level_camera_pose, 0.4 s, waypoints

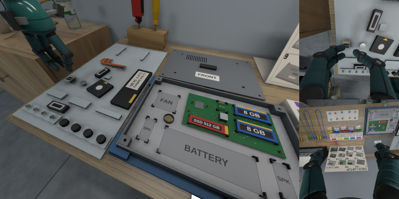R 468 -248 49, 0 100 0, -93 0 37, 126, tips 0 -75 146, 12 74 147, -12 74 147. L -255 177 290, 0 100 -1, 93 0 -37, 18, tips 0 18 146, 12 -17 147, -12 -17 146. Base. Head 22 49. Camera 236, 0 75 66, 100 0 0
R617438262500600500407500537126t500500500i500500500m500500500 L436544322500600499593500463018t500500500i500500500m500500500 B500500500 E500500

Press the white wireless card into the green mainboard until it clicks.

L434547324500600499593500464018m500499500
